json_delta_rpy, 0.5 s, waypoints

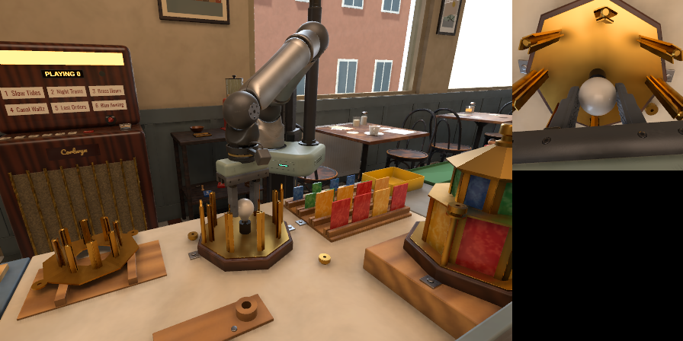R 576 195 82, 0 0 -100, 89 -46 0, 43. Base. Camera 1059 485 362, -84 -45 -32, -47 89 -2

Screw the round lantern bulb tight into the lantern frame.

{"arm": {"rotation": {"roll": 0.1, "pitch": 0.0, "yaw": 0.4}, "grip": 0.49}}
